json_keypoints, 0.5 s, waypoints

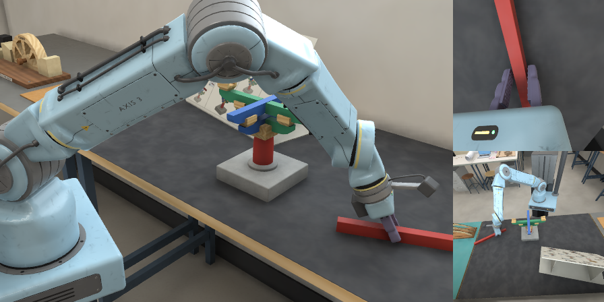R 628 -309 840, 33 -36 -87, -73 -68 0, 26. Base. Camera 14 -752 1352, 45 77 -45, 86 -50 0
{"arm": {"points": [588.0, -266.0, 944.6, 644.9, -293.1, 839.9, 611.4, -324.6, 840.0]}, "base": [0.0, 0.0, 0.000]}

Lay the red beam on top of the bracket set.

{"arm": {"points": [589.6, -265.3, 953.3, 640.3, -297.9, 848.5, 618.8, -318.1, 848.5]}, "base": [0.1, -0.4, 0.000]}
